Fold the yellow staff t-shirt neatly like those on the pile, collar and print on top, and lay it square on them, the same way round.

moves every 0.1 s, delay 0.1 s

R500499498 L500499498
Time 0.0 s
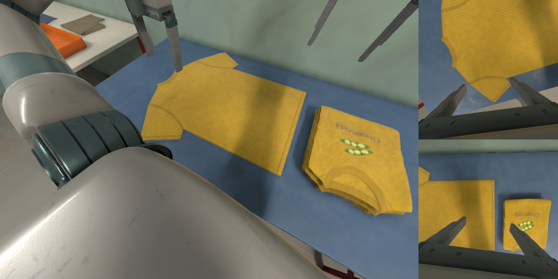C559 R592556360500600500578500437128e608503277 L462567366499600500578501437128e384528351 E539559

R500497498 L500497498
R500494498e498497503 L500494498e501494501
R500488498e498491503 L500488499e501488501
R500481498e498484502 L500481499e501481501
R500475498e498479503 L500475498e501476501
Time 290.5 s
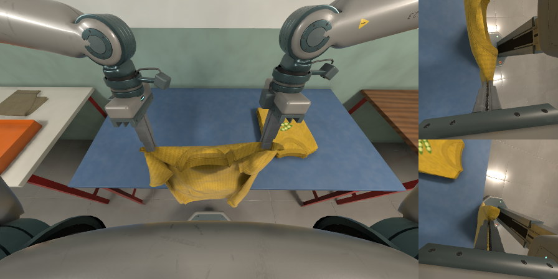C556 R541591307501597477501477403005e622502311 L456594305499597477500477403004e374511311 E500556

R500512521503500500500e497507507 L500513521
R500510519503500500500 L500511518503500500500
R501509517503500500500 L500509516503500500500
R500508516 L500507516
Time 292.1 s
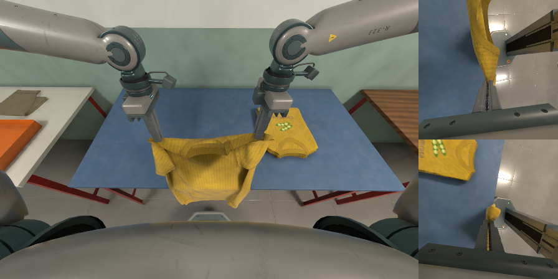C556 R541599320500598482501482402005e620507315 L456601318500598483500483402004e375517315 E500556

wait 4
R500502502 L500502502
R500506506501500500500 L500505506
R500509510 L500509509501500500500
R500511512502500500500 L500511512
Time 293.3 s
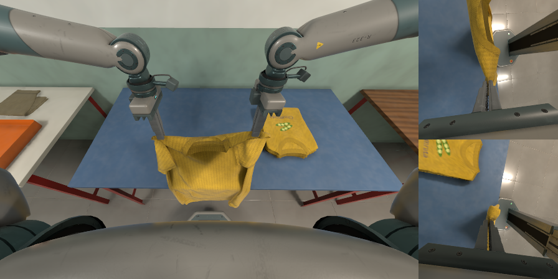C556 R541604327500599484501484401005e619510317 L456607325500599484500484401004e376519316 E500556

R501523529504500500500e493513511 L500523527504499500500
R500526532e492517513 L500526531
R500528535504500500500e492517513 L500527534504500500500
R500531538504500500500e491519514 L500529537504500500500
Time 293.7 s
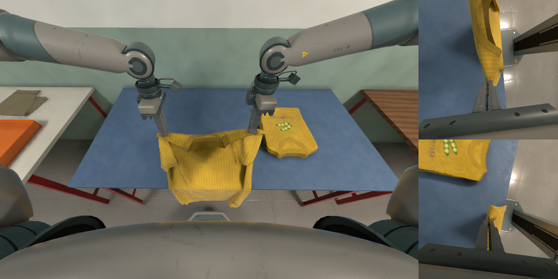C556 R541612336500599487501487401005e617515321 L456615334500599487501487401004e377523319 E500556

R500532540505500500500 L500530539505500499500
R500532542505500500500 L500531540505500499500
R500531542505500500500 L500531541505500500500
R500530542505500500500 L500529541505500500500
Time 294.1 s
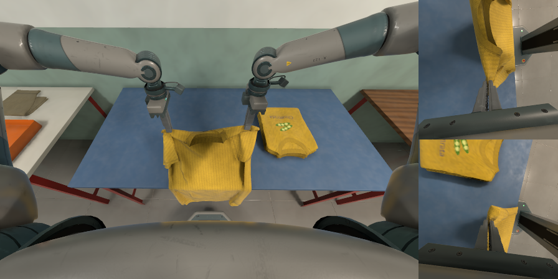C556 R541623349500600491501491400005e614521325 L456625347500600491501491400004e380529323 E500556

R500529540505500500500 L500528539504500500500
R501527538e486520512 L500526537504500500500e513517512
R500524535504500500500e486518511 L500523534504500500500e514514511
R500522532504500500500e487516510 L500521531504500500500
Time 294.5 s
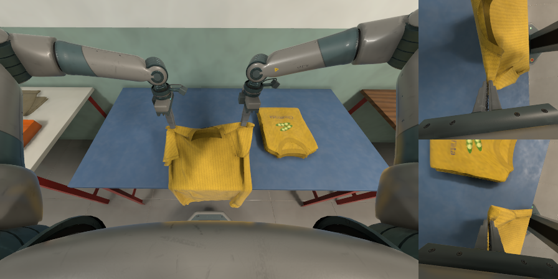C556 R541633362500600495501495400005e610528329 L456634359500600494501494400004e384536326 E500556

R500519528504500500500 L499518527504500500500
R500516524 L499515523
R500513521503500500500 L500513520503500500500
R500511518 L500510517
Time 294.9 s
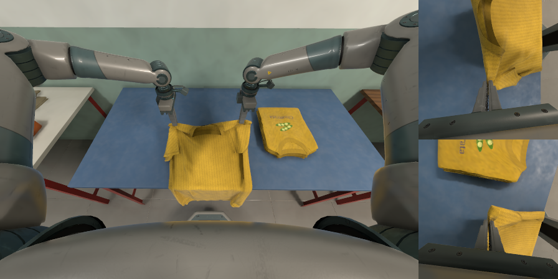C556 R541639372500600498501498400005e606533332 L456640368500600497501497400004e387540329 E500556

R500509515 L500509514502500500500
R500508512502500500500 L500507512502500500500
R500505508 L500504508
hold
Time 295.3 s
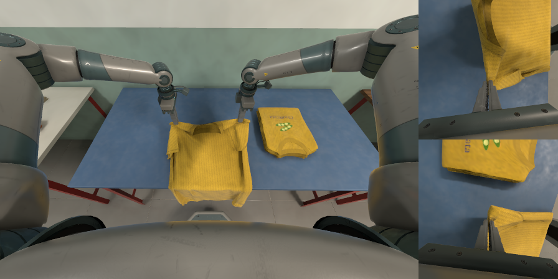C556 R541643377500600499501499400005e604536334 L456644373500600499501499400004e389543330 E500556

hold
hold
hold
hold
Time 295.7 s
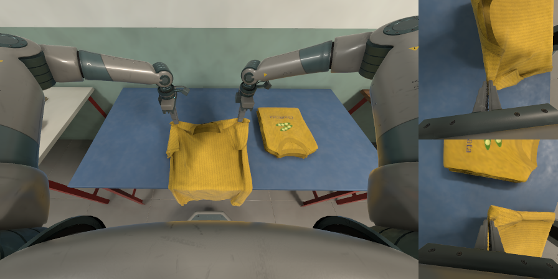C556 R541643378500600500501500400005e603537334 L456644374500600500501500400004e389543330 E500556

hold
hold
hold
hold
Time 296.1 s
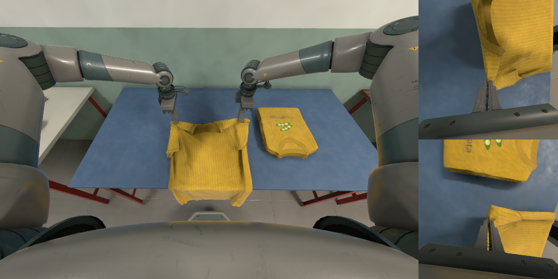C556 R541643378500600500501500400005e603537334 L456644374500600500501500400004e389543330 E500556

hold
B503500500
B510500500
B519500500
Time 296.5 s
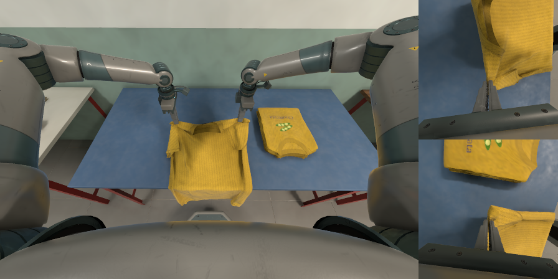C556 R541643378500600500501500400005e603537334 L456644374500600500501500400004e389543331 E500556

B527500500
B535501501
B541501501
B545501501
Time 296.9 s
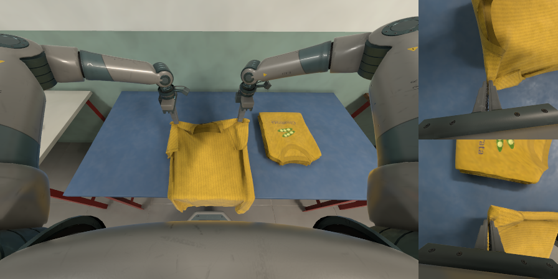C556 R541643379500600500501500400005e603537333 L456644375500600500501500400004e390543329 E500556

B547500500
B547500500
B546500500
B543501501
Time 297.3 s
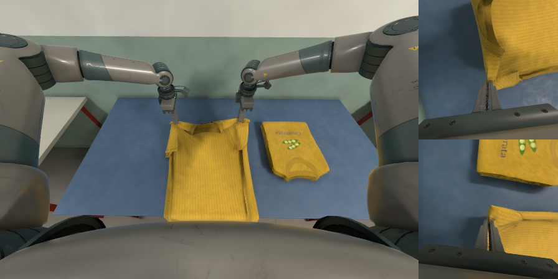C556 R541643378500600500501500400005e603537331 L456644374501600500501500400004e390543328 E500556

B539501501
B533501501
B525500500
B516500500
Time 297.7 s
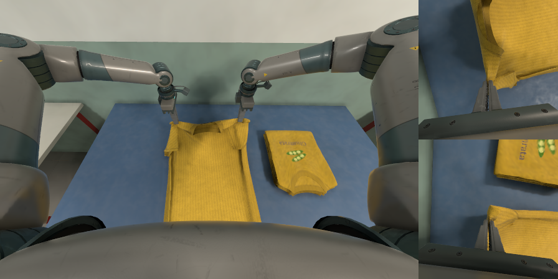C556 R541643377500600500501500400005e604537331 L456644373501600499501499400004e390543328 E500556

B507500500
hold
hold
R500499499
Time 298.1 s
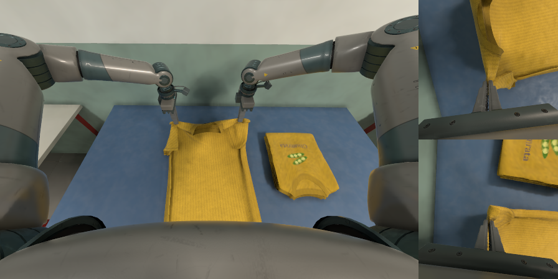C556 R541643377500600500501500400005e604536334 L456644373500600500501500400004e389543330 E500556

hold
hold
hold
hold
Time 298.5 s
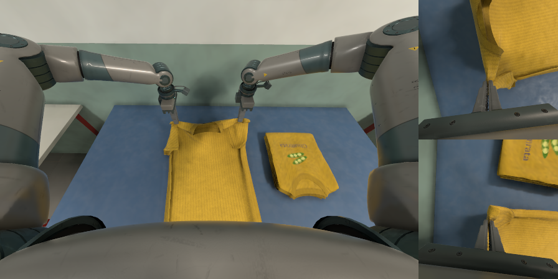C556 R541643378500600500501500400005e603537334 L456644374500600500501500400004e390543330 E500556

hold
hold
hold
hold
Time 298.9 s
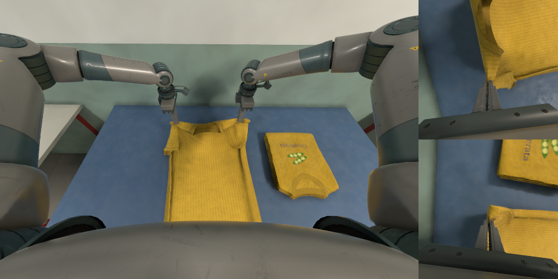C556 R541643378500600500501500400005e604537334 L456644374500600500501500400004e389543331 E500556

R501502501 L501502501
R501505503 L502504503
R502508506 L502507506
R502510508 L502510508
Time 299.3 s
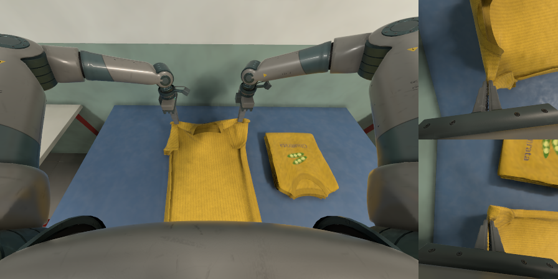C556 R541644379500600500501500400005e603537334 L456645375500600500501500400004e390543331 E500556

R503513510 L503513510
R503516512 L504515513
R505519515 L505518515
R505522517 L505521517
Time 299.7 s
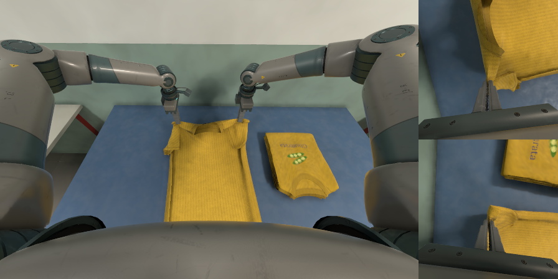C556 R542649382500600500501500400005e602541335 L457649378501600499501499400004e393547332 E500556

R506525519 L505524519501500501500
R507526521501501500500 L506526521
R507528521 L506528522e525522509
R507529521 L507528522501501500500e527522509
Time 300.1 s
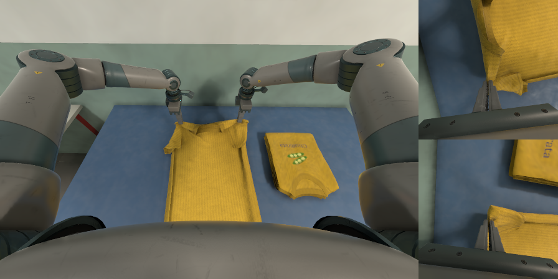C556 R544657389500600500500500400005e599548337 L459657385500600499501499400004e398553335 E500556

R507528520 L506527521
R507526519 L506526519
R506524517 L506523517
R505521515 L505521514
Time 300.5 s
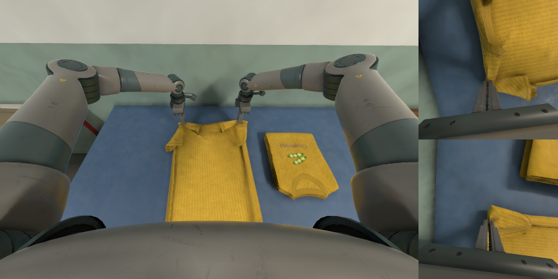C556 R546667395500600500500500400005e595556338 L461667392500600499500499400004e406560337 E500556

R504517512 L504517512
R503514510 L503514510
R503511508 L503511508
R503509506 L503509506
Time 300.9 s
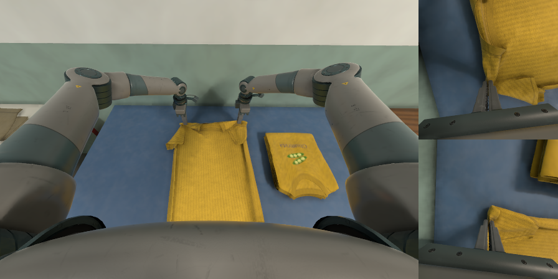C556 R547673400500600500500500400005e591562338 L462673396500600500500500400004e411566338 E500556

hold
R501502502 L501502501
hold
hold
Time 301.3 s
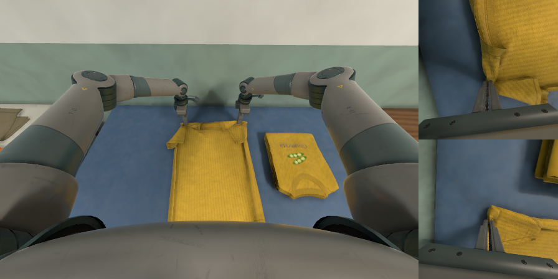C556 R548675401500600500500500400005e589565339 L463675398500600500500500400004e414568338 E500556

hold
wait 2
R500499499500500500510 L500499499500500500510
R500499498500500500509
R500499498
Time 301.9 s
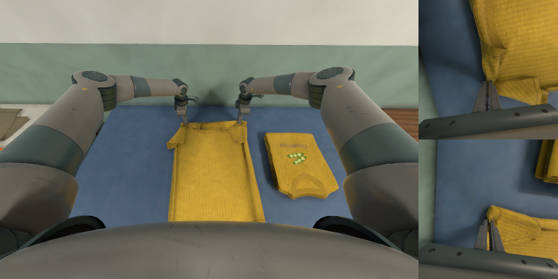C556 R548675401500600500500500400015e589565339 L463675398500600500500500400004e414568338 E500556

hold
hold
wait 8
R500499501501500500500 L500500501501500500500
R500500504 L499500503
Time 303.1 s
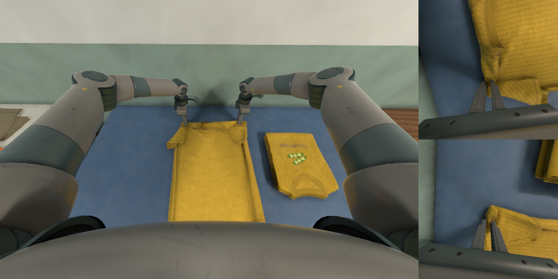C556 R548675401500600500500500400014e589565339 L463675398500600500500500400014e414568338 E500556

R500501506502500500500 L499501506502500500500
R499502508503500500500 L499502508503499500500
R499502510504500500500 L500502511504499500500
R499502513504499500500 L500502513504499500500
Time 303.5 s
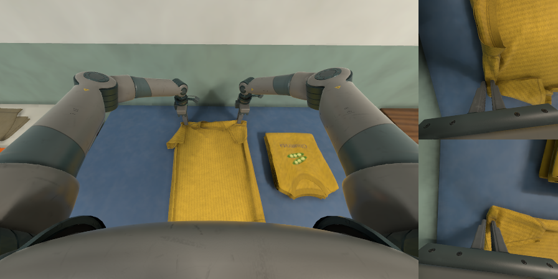C556 R548676404500600502500502400014e588566339 L463676400500600502500502400014e415569338 E500556

R500500517505499500500 L500500517505500500500
R500499520506500500500 L500499519506500500500
R499498521507500500500 L500497521508500500500
R499496521508500500500 L501496520508500500500e509500502
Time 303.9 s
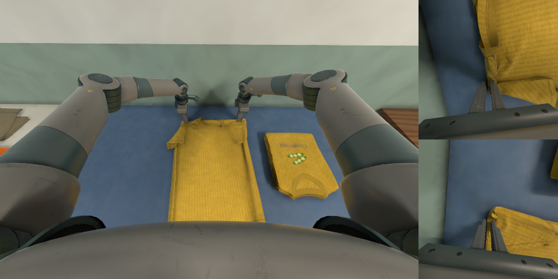C556 R548676409500600507500507400014e586567339 L463676406500600507501507400014e416570339 E500556

R497493517507500500500 L502493518507500500500
R497489512506500500500 L502489514505500500500
R495485508 L504485509504500500500
R495483505503500500500 L504483505
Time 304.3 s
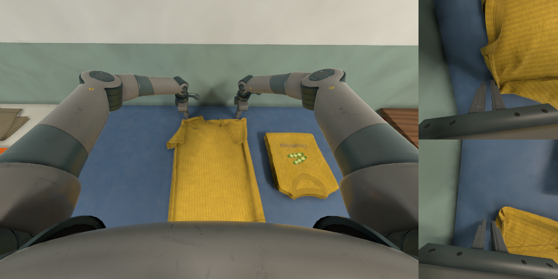C556 R547674415500599515500515401014e585567339 L464674412500599514501514401014e418569339 E500556

R495482503502500500500 L505482503502500500500
R495483501 L505482502502500500500
R497484501501500500500e496492502 L504485500
R497487500501500500500e495492502 L504487499
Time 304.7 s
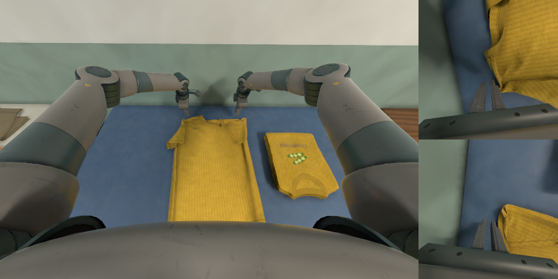C556 R545669417500599517500517401014e585563340 L465669413500599517501517401014e418566340 E500556

Re496497501
R498494499
hold
R500498499
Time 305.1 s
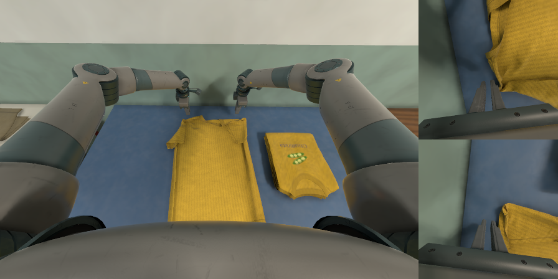C556 R545666417500598517501517402014e585561340 L466666413500598517501517402014e417564340 E500556

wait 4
R500499498 L499498498
hold
hold
R500498498
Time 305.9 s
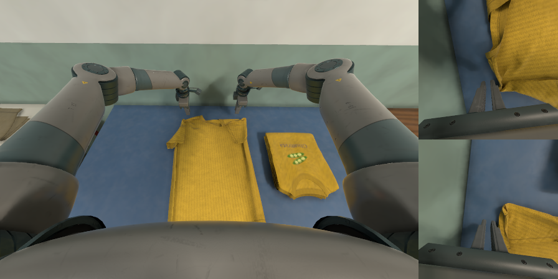C556 R545666417500598517500517402014e585561340 L466666413500598517501517402014e417563340 E500556

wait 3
R497499496
R495499494
R492499492
R491499491499500500497
